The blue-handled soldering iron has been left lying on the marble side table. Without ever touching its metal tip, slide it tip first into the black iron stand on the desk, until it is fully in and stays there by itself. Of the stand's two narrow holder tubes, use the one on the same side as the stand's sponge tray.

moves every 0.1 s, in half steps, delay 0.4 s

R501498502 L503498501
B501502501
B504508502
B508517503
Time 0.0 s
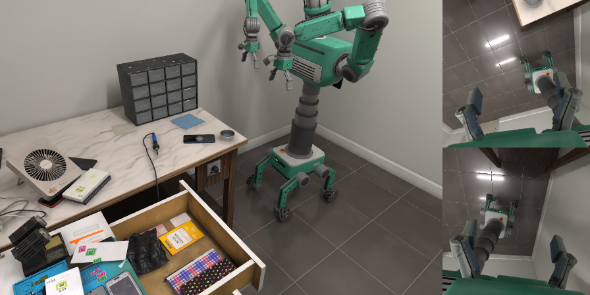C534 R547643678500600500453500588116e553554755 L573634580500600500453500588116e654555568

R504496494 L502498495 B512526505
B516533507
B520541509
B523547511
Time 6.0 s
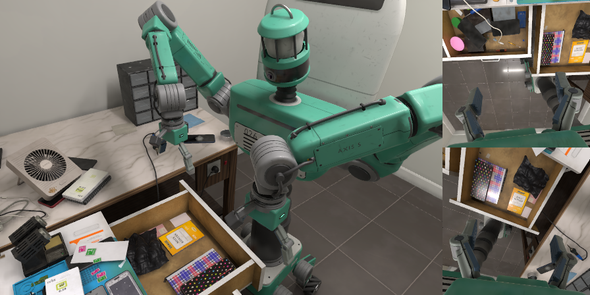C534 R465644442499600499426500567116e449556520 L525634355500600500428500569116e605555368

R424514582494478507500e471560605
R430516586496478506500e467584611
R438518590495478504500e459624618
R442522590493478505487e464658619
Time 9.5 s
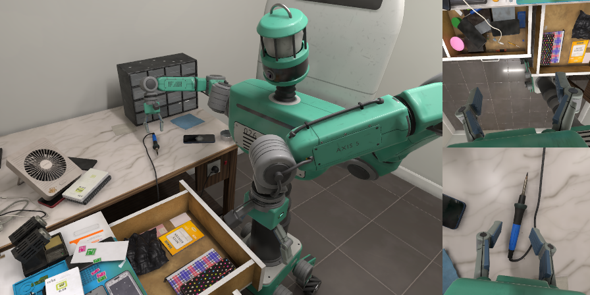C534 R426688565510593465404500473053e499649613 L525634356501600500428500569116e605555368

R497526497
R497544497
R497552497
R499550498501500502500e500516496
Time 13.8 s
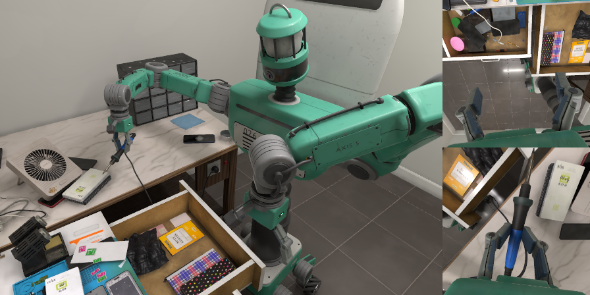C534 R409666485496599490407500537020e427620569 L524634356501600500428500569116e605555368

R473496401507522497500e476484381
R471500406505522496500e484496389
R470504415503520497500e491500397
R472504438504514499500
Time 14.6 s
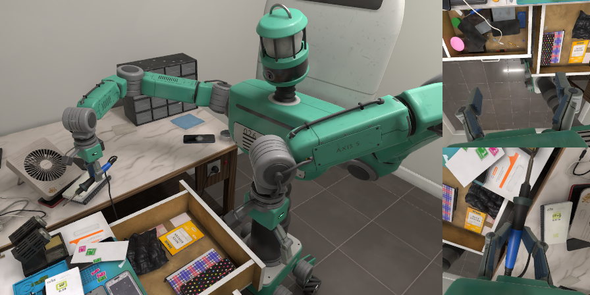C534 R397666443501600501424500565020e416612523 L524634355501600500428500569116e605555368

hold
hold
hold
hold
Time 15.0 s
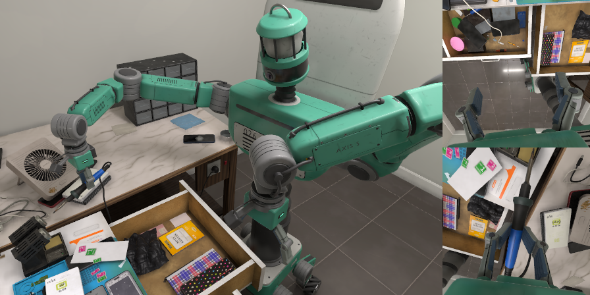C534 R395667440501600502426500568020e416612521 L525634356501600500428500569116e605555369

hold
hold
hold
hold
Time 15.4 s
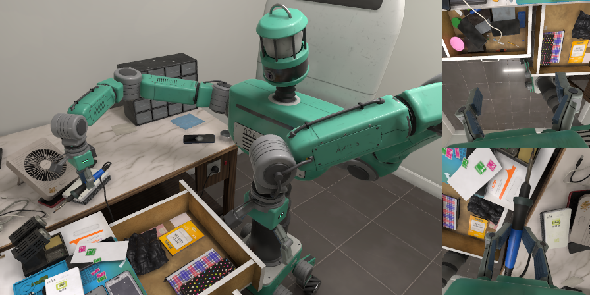C534 R395666440501600502426500567020e416612521 L525634356501600500428500569116e605555369

hold
hold
hold
hold
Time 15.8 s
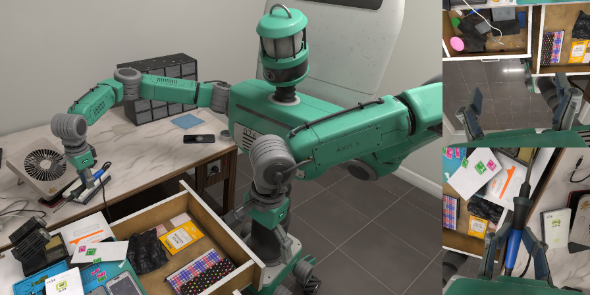C534 R395666440501600502426500567020e416612521 L525634356501600500428500569116e605555369

hold
hold
hold
hold
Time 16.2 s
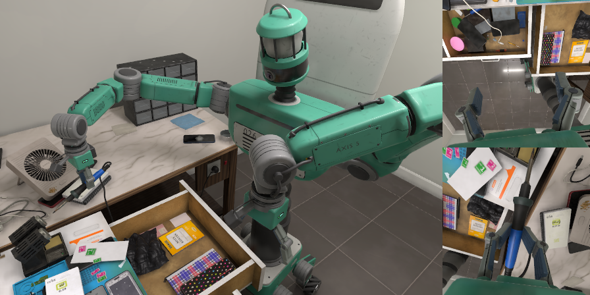C534 R395666440501600502426500567020e416612521 L525634356501600500428500569116e605555369

R493500492
R481504484
R471508475
R466510468501502502500
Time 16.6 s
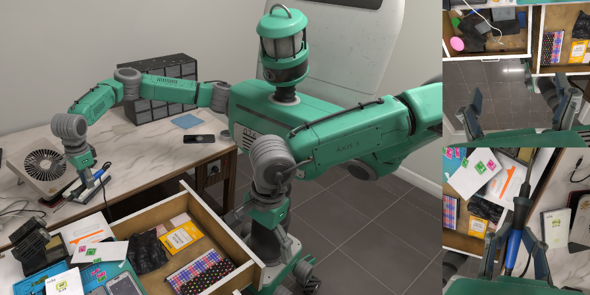C534 R395666440501600502426500567020e416612521 L525634356501600500428500569116e605555369

R465512464
R467514463e507520440
R473512468
R477510474
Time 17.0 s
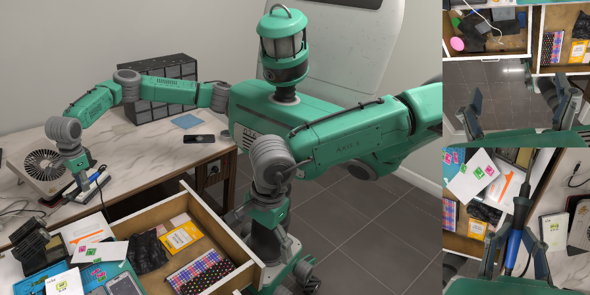C534 R390668436502600502426500568020e417612514 L525634356501600500428500569116e605555369

R483504479
R488502485
R491500488
R495500491
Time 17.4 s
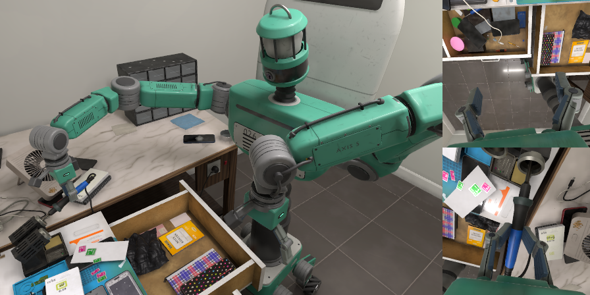C534 R382672428502600502427500568020e418615503 L524634356501600500428500569116e605555369

hold
R502498499
hold
hold
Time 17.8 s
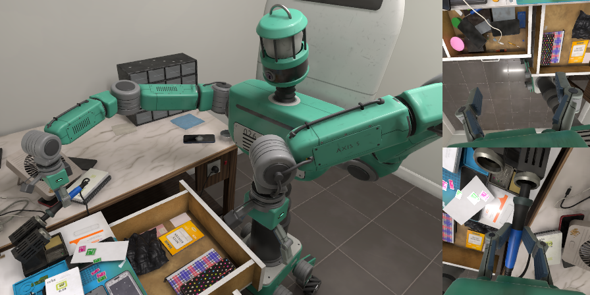C534 R379673425501600502427499568020e420616498 L525634356501600500428500569116e605555369

hold
R503494501
hold
R503494503
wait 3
R498498494
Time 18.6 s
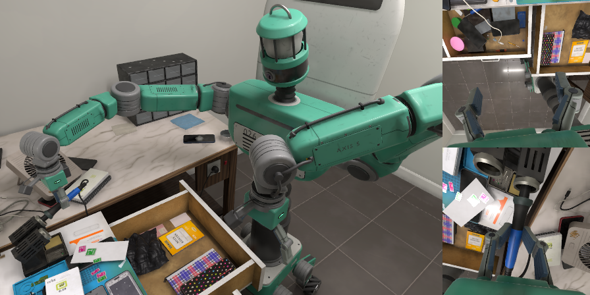C534 R379674424501600502427499568020e420616498 L525634356501600500428500569116e605555369

R494500489
R491502488
R491502488
R492500490
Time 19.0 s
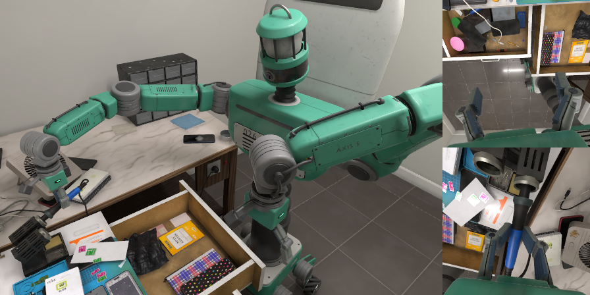C534 R379674425501600502427499568020e420616497 L525634356501600500428500569116e605555369

R497500493
R499498496
hold
hold
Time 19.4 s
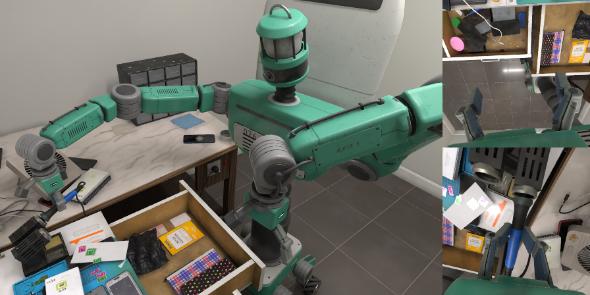C534 R376675422501600502427500568020e422617492 L525634356501600500428500569116e605555369

hold
hold
R504496500500500500540
R505496502500500500540
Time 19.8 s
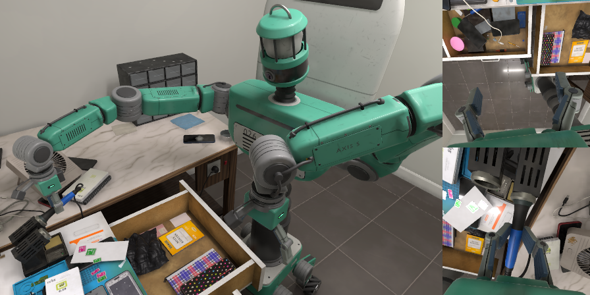C534 R375675421501600502427499568020e422618491 L525634356501600500428500569116e605555369

R503496503500500500540
R503496501500500500540
R503496501500500500528
hold
R503488503500500500540
R505472502500500500540
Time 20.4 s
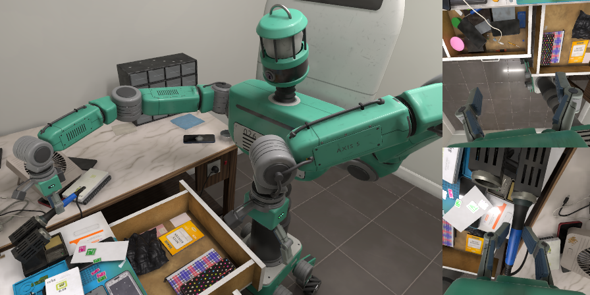C534 R375675421501600502427500568048e422618491 L525634356501600500428500569116e605555369

R506450504500500500540
R509428507e504478500
R516416513
R521416522
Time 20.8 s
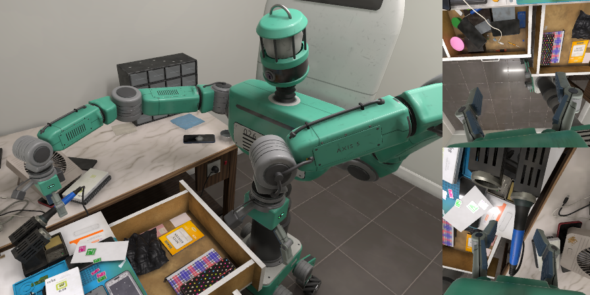C534 R375674421501600502427500568088e422617491 L525634356501600500428500569116e605555369

R523428526
R521446522
R514468514
R508486505
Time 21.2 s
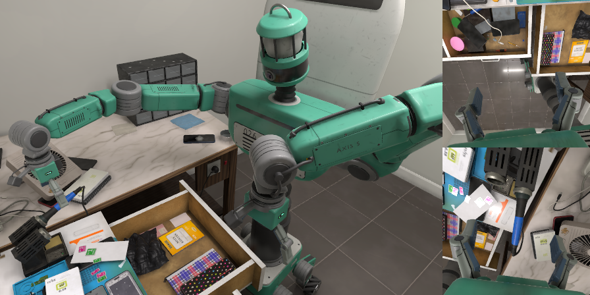C534 R377660423501600502427500568116e422609495 L525634356501600500428500569116e605555369

hold
hold
hold
hold
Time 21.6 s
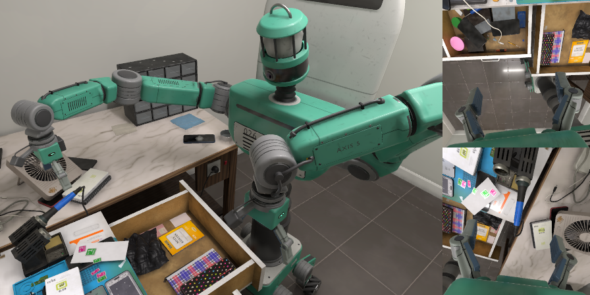C534 R380650426501600502427500568116e421605499 L525634356501600500428500569116e605555369

hold
R503498501
hold
R504498500
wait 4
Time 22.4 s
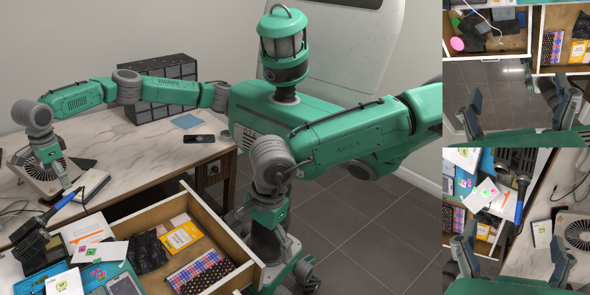C534 R381651426502600502427500568116e421605499 L525634356501600500428500569116e605555369

hold
R503496501
hold
hold
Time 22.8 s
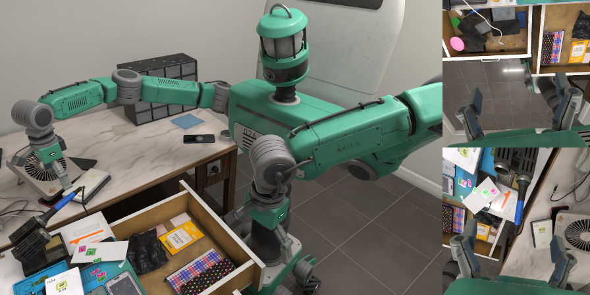C534 R381651426502600502427500568116e421605499 L525634356501600500428500569116e605555369

hold
hold
hold
hold
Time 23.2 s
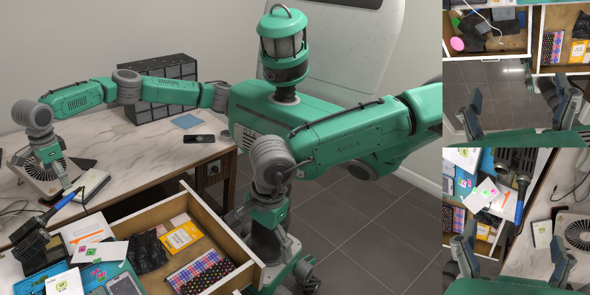C534 R381651426502600502427500568116e421605499 L525634356501600500428500569116e605555369

done
